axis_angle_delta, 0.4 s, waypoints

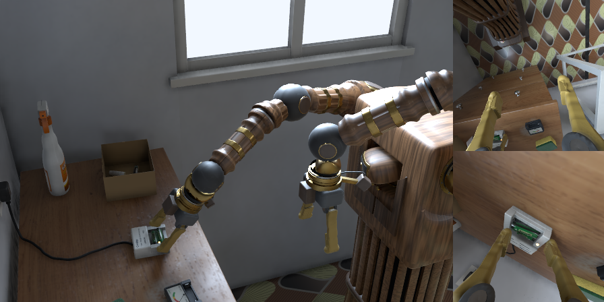R 699 -62 45, 52 -24 -82, -2 96 -29, 61. L 406 167 156, 0 0 -100, 0 100 0, 100. Camera 851 873 824, -28 -82 -51, -94 33 0

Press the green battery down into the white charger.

right position: 0.2 0.0 -0.9; rotation: 1.00 0.00 0.01 3.9; gripper: 5.9
left position: 0.0 0.0 0.0; rotation: -0.07 -1.00 0.05 0.1
